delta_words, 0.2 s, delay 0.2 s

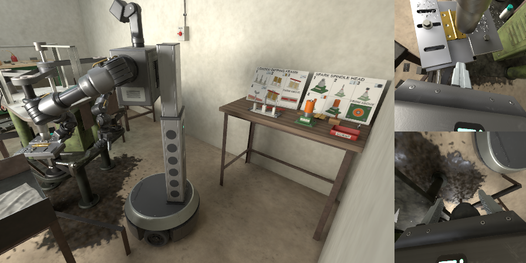R -671 754 1270, -8 99 -11, 83 1 -56, 82. L -882 627 1132, -61 77 21, 32 0 95, 0. Base. Camera 1330, 0 44 90, 100 0 0

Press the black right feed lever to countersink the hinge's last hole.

R right 2 down 41 away 8 tipaway 0 L left 1 down 1 tipaway 0 open 1 B500500500
